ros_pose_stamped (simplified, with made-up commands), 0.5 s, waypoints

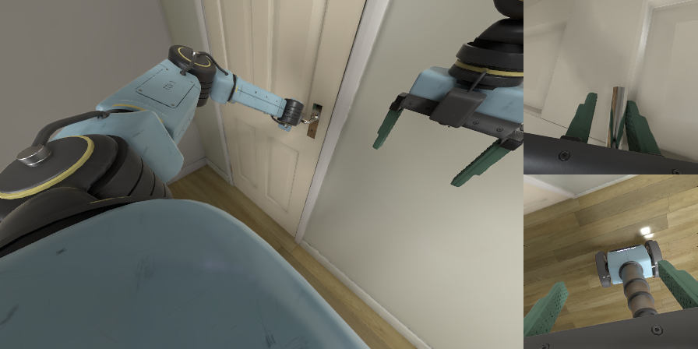R 416 70 1181, 0 0 -100, 0 -100 0, 110. L 618 525 1007, 66 55 -51, 58 5 81, 34. Camera 73 62 1368, 45 54 -71, 77 -64 0
right_pose: {position: {x: 0.4158, y: 0.0704, z: 1.1806}, orientation: {x: -1.000, y: 0.000, z: 0.000, w: 0.000}}
right_gripper: {position: 0.1100}
left_pose: {position: {x: 0.6177, y: 0.5253, z: 1.0073}, orientation: {x: 0.495, y: 0.714, z: 0.478, w: 0.132}}
left_gripper: {position: 0.0340}

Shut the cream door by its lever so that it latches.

right_pose: {position: {x: 0.4159, y: 0.0704, z: 1.1804}, orientation: {x: -1.000, y: 0.000, z: 0.000, w: 0.000}}
left_pose: {position: {x: 0.5944, y: 0.5051, z: 1.0257}, orientation: {x: 0.495, y: 0.713, z: 0.479, w: 0.133}}
left_gripper: {position: 0.1041}
